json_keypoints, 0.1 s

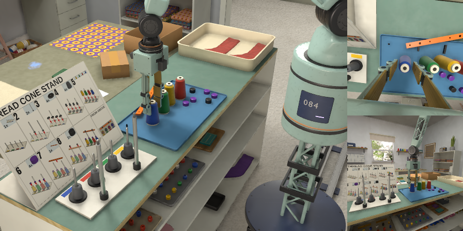R 432 -561 87, 0 0 -100, -100 4 0, 59. Base. Camera 1592 202 931, -73 -42 -54, -50 87 1
{"arm": {"points": [432.0, -561.1, 207.3, 471.6, -562.7, 87.4, 392.7, -559.6, 87.2]}, "base": [0.0, 0.0, 0.000]}

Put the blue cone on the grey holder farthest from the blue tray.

{"arm": {"points": [431.9, -561.1, 207.4, 462.6, -562.3, 87.5, 401.7, -559.8, 87.4]}, "base": [0.2, 0.0, 0.000]}
